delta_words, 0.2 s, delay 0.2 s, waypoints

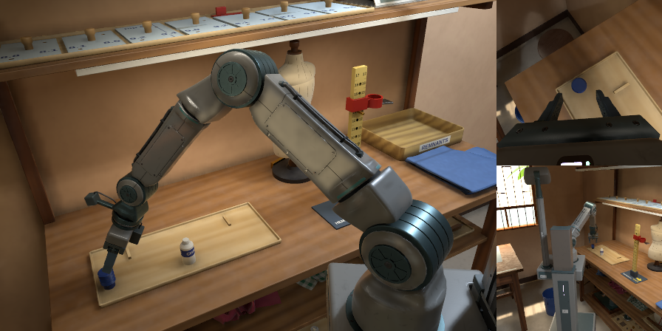R -366 654 753, -45 89 2, 4 0 100, 64. Base. Camera 1533, -3 48 87, 100 6 0

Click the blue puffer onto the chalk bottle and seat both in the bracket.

R left 20 down 40 tipaway 0 close 1 B500500500
